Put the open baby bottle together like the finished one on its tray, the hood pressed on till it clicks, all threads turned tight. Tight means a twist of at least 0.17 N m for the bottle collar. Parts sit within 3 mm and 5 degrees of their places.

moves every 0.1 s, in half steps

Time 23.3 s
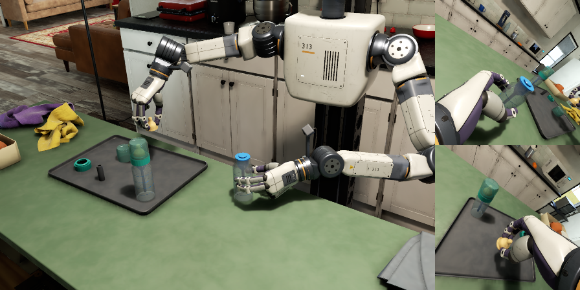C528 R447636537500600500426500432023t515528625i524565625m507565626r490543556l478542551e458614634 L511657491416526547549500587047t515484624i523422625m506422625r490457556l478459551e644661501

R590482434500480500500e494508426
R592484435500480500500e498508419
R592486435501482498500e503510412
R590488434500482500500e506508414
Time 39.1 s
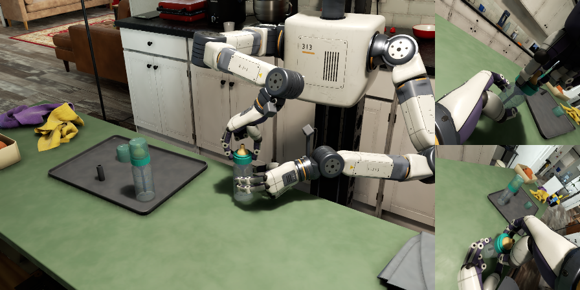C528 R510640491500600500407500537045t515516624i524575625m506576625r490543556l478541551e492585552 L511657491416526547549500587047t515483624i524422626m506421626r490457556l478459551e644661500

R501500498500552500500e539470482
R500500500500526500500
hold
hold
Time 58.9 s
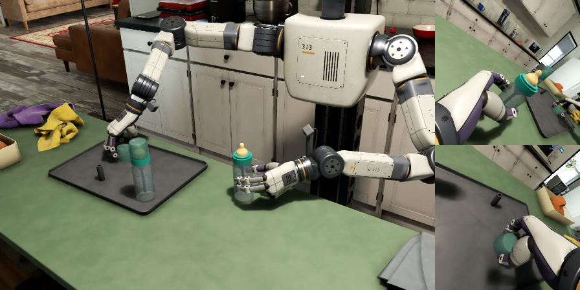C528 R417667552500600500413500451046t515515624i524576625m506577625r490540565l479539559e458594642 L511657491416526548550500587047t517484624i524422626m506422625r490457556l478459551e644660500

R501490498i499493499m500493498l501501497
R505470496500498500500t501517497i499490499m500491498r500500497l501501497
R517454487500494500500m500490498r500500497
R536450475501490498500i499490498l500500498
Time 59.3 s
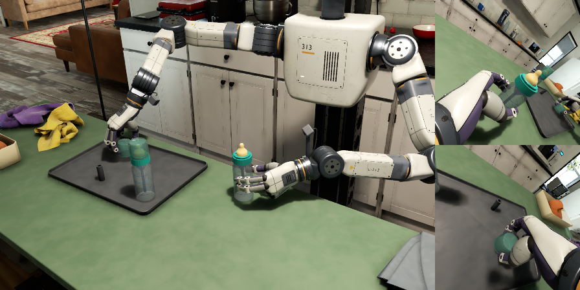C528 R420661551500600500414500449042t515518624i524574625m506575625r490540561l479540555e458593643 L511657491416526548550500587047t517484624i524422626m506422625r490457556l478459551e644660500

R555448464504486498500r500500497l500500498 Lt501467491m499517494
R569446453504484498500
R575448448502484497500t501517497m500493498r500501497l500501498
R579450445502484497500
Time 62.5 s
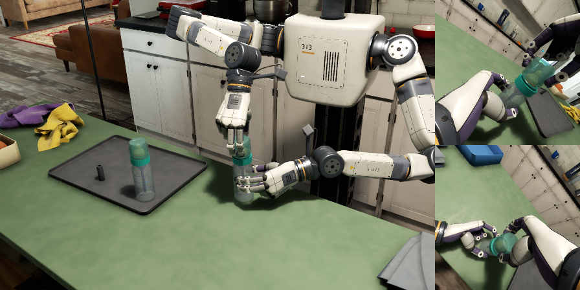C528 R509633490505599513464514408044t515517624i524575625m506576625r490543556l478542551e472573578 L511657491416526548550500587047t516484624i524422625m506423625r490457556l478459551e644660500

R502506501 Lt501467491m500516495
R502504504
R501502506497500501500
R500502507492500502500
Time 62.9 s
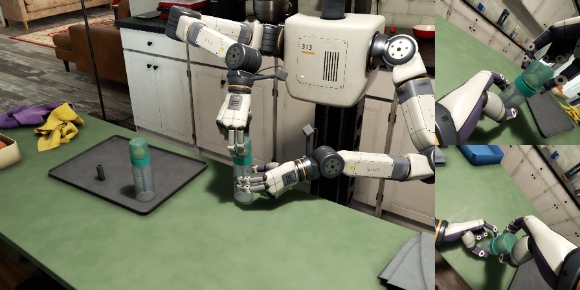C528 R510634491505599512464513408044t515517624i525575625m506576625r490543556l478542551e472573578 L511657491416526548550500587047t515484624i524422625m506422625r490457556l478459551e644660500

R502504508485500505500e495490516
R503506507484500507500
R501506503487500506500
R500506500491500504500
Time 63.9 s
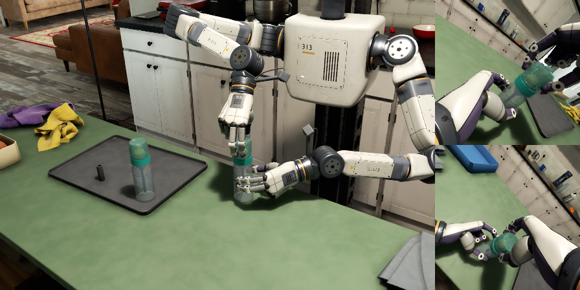C528 R510635492500600500464500407043t515517624i525574625m506576625r490543556l478542551e470572582 L511657491416526548550500587047t515484624i524422625m506422625r490457556l478459551e644660500

R497520501t506550478i497474492m499475490r499500500
R497524501l500500499
R497528501m499475491r500500499
R497532501
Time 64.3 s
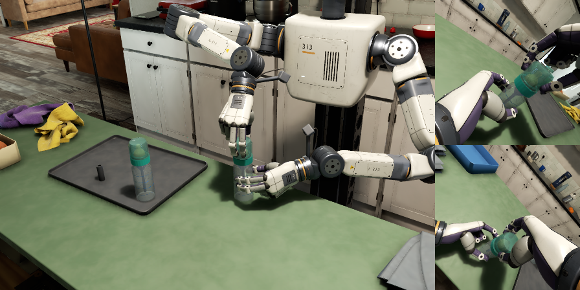C528 R510635492500600499464499407042t515518624i525574625m506575625r489543557l478542551e470573582 L511657491416526548550500587047t515484624i524422625m506422625r490457556l478459551e644660500

R496536500
R496540500
R496542500
R494546501
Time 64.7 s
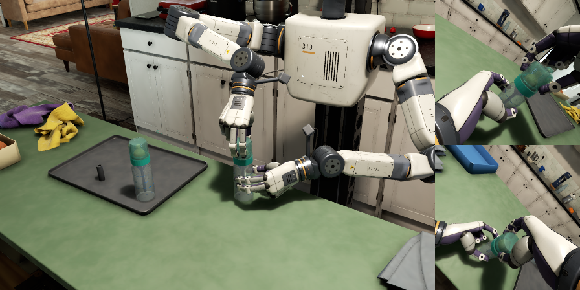C528 R510636491500600498464498407042t515517624i525573625m506574624r490543556l478542551e470573581 L511657491416526548550500587047t515483624i524422626m506422625r490457556l478459551e644660500

R494550501
R494554501
R496556502
R494556501
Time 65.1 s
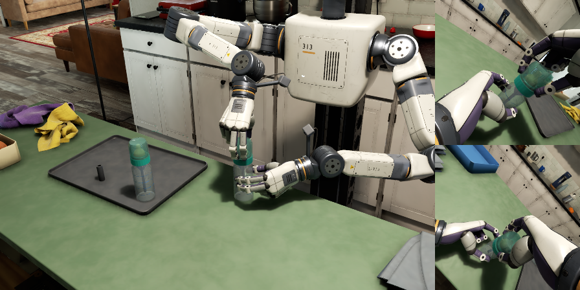C528 R511638491500600498464498407042t517516624i525572624m505574623r490543556l478542551e470575581 L511657491416526548550500587047t515483624i524422626m506421625r490457556l478459551e644661500

R493552503
R493556503
R493560503
R496504495501500498500 L496504495
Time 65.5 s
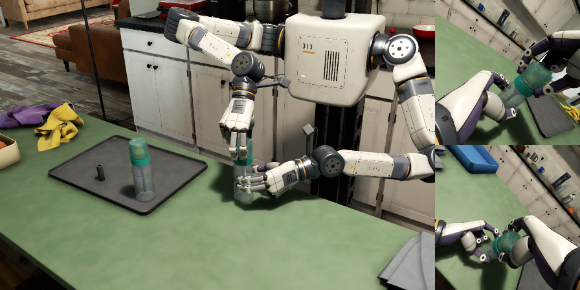C528 R511639491500600497464497407042t517516624i526571624m505573623r490543555l478542551e470575581 L512657491416526548549500587047t515483624i524421626m506421625r490457556l478459551e644660500

Lt504468491i498518497m500518495
R497510493500500500500
hold
hold
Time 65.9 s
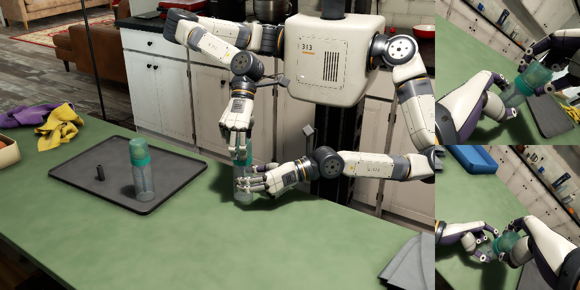C528 R510638491500600497464497407042t516517624i526572625m505574624r490543556l478542551e469575581 L511657491416526548550500587047t516483624i523422626m506422625r490457556l478459551e644660499

hold
hold
R498506499
R498500499
R498496499
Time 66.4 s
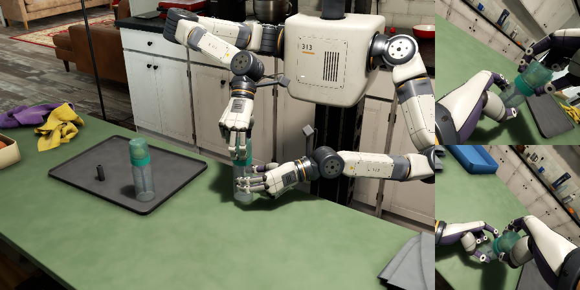C528 R510638491500600497464497407042t516517624i526572625m505574624r490543556l478542551e469575581 L511657491416525548550500587047t516483624i523422626m506422625r490457556l478459551e644660499

R499496497 Lt501468491
R501494498
R500492500
R500500500 L500500500
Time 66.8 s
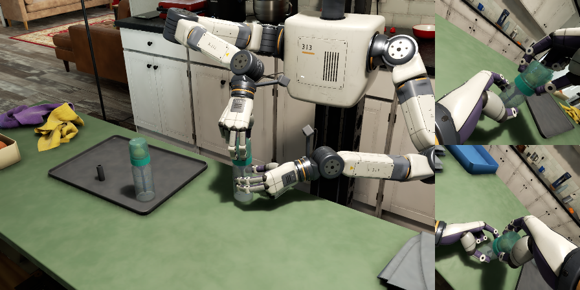C528 R510637490500600497464498407042t516517624i526572625m505575625r490543556l478542551e469575581 L511657491416525548550500587047t517483624i523422626m507422625r490457556l478459551e644660499

hold
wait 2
Rt505550479m501475490
hold
Rt503535490i496484496m500483495 Lt499478495i499512498m500511497
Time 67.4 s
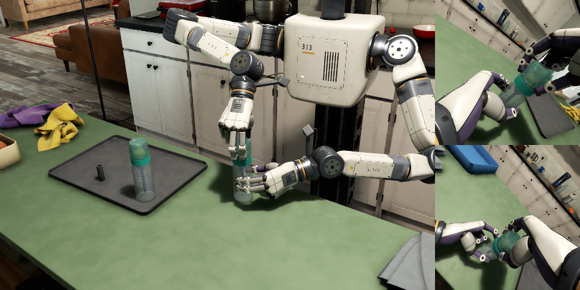C528 R510638490500600497464497407042t516517624i526572625m506575625r490543556l478542551e469575581 L511657491416526548550500587047t517483624i523422626m506422625r490457556l478459551e644660499

Rt500509499i499496499m499496499 Lt500495500i500503500m500503500
Rt500499500i500501500m499501500 Lt500502500i500498500m500499500
Rt500497499i501503500m499504500 Lt500503500i500496500m500496500
Rt500493499i500507500m500507500r500500501l500500501 Lt500507500i500493500m500493500r500501501l500500501
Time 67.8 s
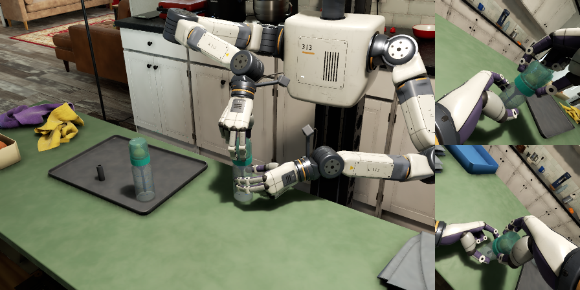C528 R510638490500600497464497407047t516514624i526574625m505576625r490543556l478542551e469575581 L511657491416526548550500587051t517486624i523420626m506420625r490457556l478459551e644660499

Rt499483499i500520500m500521500r500497503l501498504 Lt499519499i500482499m500480499r500502503l500500503
Rt499483500i499519500m501518500r500498506l501497504 Li500485500m500484500r501503505l500501503
Rt499490500i498513500m501511500r500499504l500499504 Lt499511500m500490500r500502506l501502506
Rt500498501r500500503l500500502 Lr500500504l501501503
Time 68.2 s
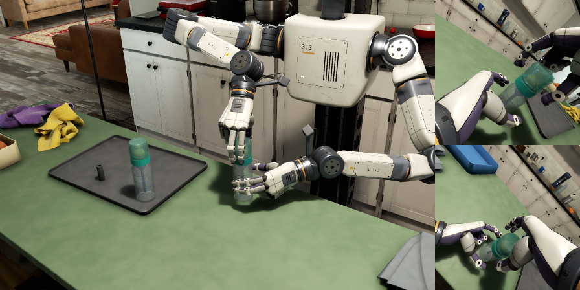C528 R510637490500600497464497407082t515498624i525594625m505595625r490541561l478539555e469575581 L511657491416526548550500587086t516504624i523403625m507403625r490460561l478460554e644660499

Rr500500502l500500502 Lr500500504l500500503
R500496500 L507498497r500500502l500500502
R500478500t500501500r500500502l501500502 L521494489r500500502
R499458502r500500502 L537488478r500500502
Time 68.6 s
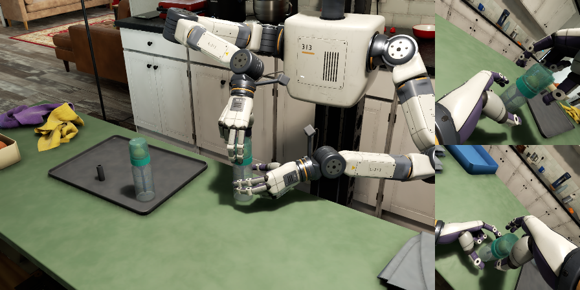C528 R510636490500600497464497407081t515499625i524594625m506594625r490541563l478539557e470574581 L513657490416526548550500587086t515504625i523403626m507403625r490460565l478460558e646659499

R499442506r500500502l501500502 L555480468l501500501
R496434514r500500502l500500502 L563472466
R493436526e496468533 L562466465
R489444533l500500501 L554464470
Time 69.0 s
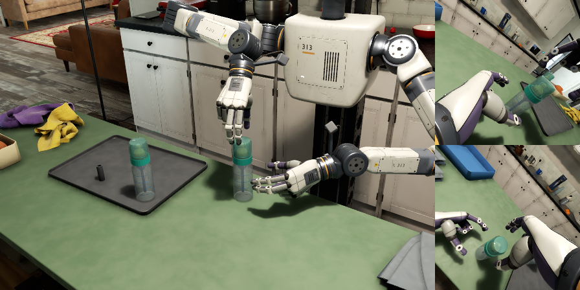C528 R509623493500600497464497407081t515499624i524594625m506594625r490541565l479540559e469569586 L525651483416526548550500587086t515504625i523403626m507403625r490460566l479460559e659650494

R489460533 L544466475
R491474525 L529476483
R494488513m501500500 L515488491
L504498498
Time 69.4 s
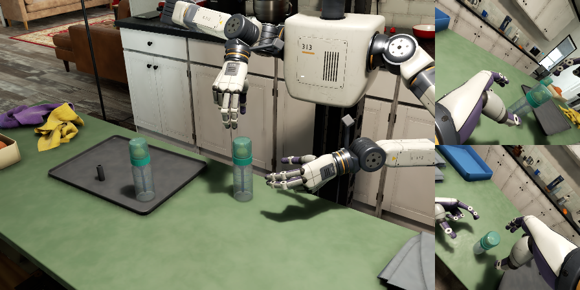C528 R507616499500600497464497407081t515499624i524594625m506594625r490541566l479539559e468566592 L532646479416526548550500587086t515504625i523403626m507403625r490460566l479460559e666641491

hold
R500500500
hold
hold
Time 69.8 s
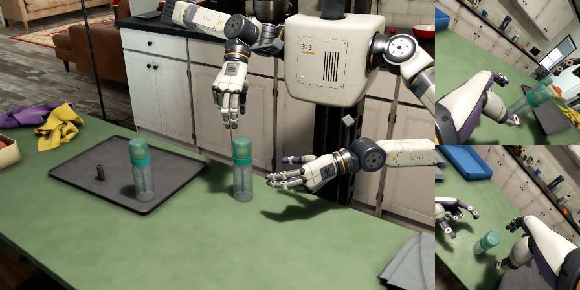C528 R507616499500600497464498407081t515499624i524594625m507594625r490541566l479539559e468566592 L532646479416526548550500587086t515504625i523403626m507403625r490460566l479460559e666641491

hold
hold
hold
hold
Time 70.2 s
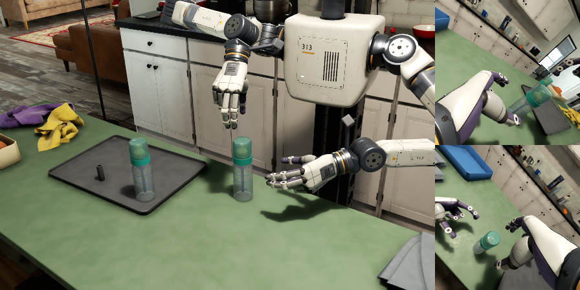C528 R507616499500600497464497407081t515499624i524594625m507594625r490541566l479539559e468566592 L532646479416526548550500587086t515504625i523403626m507403625r490460566l479460559e665641491

done
